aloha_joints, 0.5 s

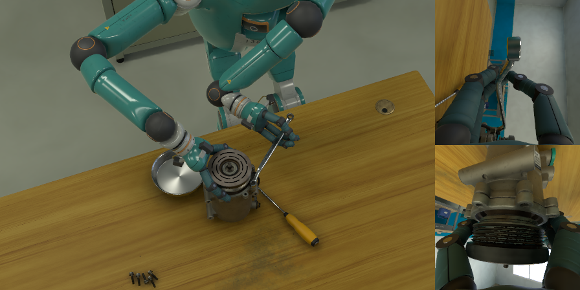R joints 83 88 -53 96 -61 50 44, 603 -255 155, 38 60 -70, -89 44 -10, 108, tips 0 -61 146, 12 64 147, -12 63 147. L joints 138 -6 -117 71 61 -115 -42, 550 -71 174, 80 59 -5, 3 4 100, 0, tips 0 6 143, 12 -4 146, -12 -5 146. Torso joints 374. Camera 1522 -479 1729, -54 12 -83, 28 96 -4
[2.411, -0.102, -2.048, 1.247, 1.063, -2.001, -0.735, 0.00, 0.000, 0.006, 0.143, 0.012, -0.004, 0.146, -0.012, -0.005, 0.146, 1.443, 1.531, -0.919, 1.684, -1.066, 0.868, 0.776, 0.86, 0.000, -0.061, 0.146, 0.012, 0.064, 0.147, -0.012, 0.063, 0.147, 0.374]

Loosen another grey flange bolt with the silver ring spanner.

[2.422, -0.176, -2.095, 1.159, 1.148, -1.983, -0.741, 0.19, 0.000, 0.022, 0.145, 0.012, -0.020, 0.147, -0.012, -0.020, 0.146, 1.442, 1.525, -0.924, 1.673, -1.067, 0.874, 0.776, 0.74, 0.000, -0.029, 0.146, 0.012, 0.051, 0.149, -0.012, 0.018, 0.145, 0.375]
